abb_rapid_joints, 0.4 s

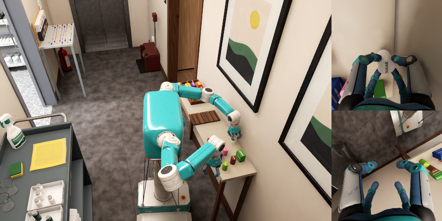R joints 79 116 -56 132 121 -95 15, 264 -410 1129, 0 -1 -100, 91 41 0, 59, tips 0 -36 123, 36 0 123, 0 36 123, -36 0 123. L joints 81 18 -68 70 -112 88 121, 539 22 931, 20 4 -98, 56 82 14, 33, tips 0 22 123, 24 0 123, 0 -24 123, -22 0 123. Torso joints 459. Base. Camera -21 -1240 2276, 3 76 -65, 100 -4 -1
T_ROB_R: MoveAbsJ [79.4,116.4,-55.6,132.5,120.6,-94.8,14.8], vmax, fine, tool0;
T_ROB_R: g_MoveTo 59.5;
T_ROB_R: Set_thumb [0.0,-36.4,122.9];
T_ROB_R: Set_index [36.4,0.0,123.0];
T_ROB_R: Set_middle [0.0,36.4,123.0];
T_ROB_R: Set_ring [-36.4,0.0,123.0];
T_ROB_L: MoveAbsJ [80.6,17.8,-67.7,70.2,-112.4,88.3,121.3], vmax, fine, tool0;
T_ROB_L: g_MoveTo 33.1;
T_ROB_L: Set_thumb [0.0,22.4,123.2];
T_ROB_L: Set_index [24.2,0.0,123.1];
T_ROB_L: Set_middle [0.0,-24.1,123.3];
T_ROB_L: Set_ring [-22.4,0.0,122.9];
Set_torso [458.9];
Set_base [0.0,0.0,0.0];

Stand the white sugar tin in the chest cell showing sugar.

T_ROB_R: MoveAbsJ [79.4,116.3,-55.5,132.5,120.6,-94.8,14.9], vmax, fine, tool0;
T_ROB_R: g_MoveTo 59.9;
T_ROB_R: Set_thumb [0.0,-35.8,122.4];
T_ROB_R: Set_index [36.7,0.0,123.0];
T_ROB_R: Set_middle [0.0,36.7,123.0];
T_ROB_R: Set_ring [-36.7,0.0,123.0];
T_ROB_L: MoveAbsJ [83.6,30.6,-63.1,86.8,-102.4,96.6,105.0], vmax, fine, tool0;
T_ROB_L: g_MoveTo 18.7;
T_ROB_L: Set_thumb [0.0,12.3,119.5];
T_ROB_L: Set_index [9.7,0.0,117.4];
T_ROB_L: Set_middle [0.0,-9.9,117.4];
T_ROB_L: Set_ring [-9.3,0.0,117.5];
Set_base [0.1,0.0,0.0];
